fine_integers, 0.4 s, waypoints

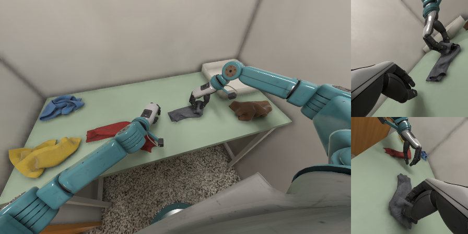R 509 -293 843, -1 -1 -100, 49 87 -1, 9, tips 15 34 125, 21 58 125, 4 58 125. L 527 -86 848, 42 -27 -87, -73 47 -50, 8, tips 15 -35 124, 21 -58 125, 4 -58 125. Base. Head -22 52. Camera 158 -28 1305, 57 -23 -79, -38 -93 0
50887,-29278,84317,-7877,-30379,202,893,1509,3392,12454,2141,5786,12540,426,5783,12476,52736,-8589,84754,-13466,24746,-6599,757,1486,-3548,12412,2083,-5784,12533,403,-5827,12539,0,0,0,-3847,9085

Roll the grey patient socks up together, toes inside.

51102,-28698,84426,-7001,-29936,3486,680,1517,3538,12423,2137,5702,12517,428,5677,12398,52708,-8607,84760,-13463,24751,-6606,744,1465,-3528,12392,2081,-5803,12539,407,-5818,12478,15,-7,0,-3817,9085
